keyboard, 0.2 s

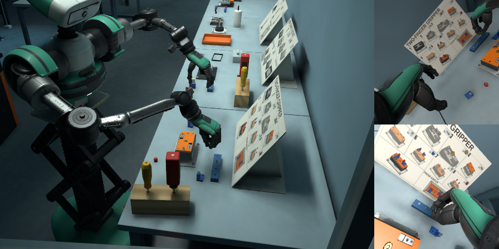R 86 773 1034, 1 100 0, 99 -1 -15, 0, tips 15 40 124, 24 55 126, 6 53 126, -9 41 61, -20 39 55. L 56 679 1350, 1 100 -1, -90 1 44, 70, tips 15 -4 124, 24 -90 125, 6 -89 125, -10 -40 66, -21 -39 59. Base. Camera 883, 0 55 83, 100 0 0

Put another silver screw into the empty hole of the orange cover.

R> a23 r10 w35
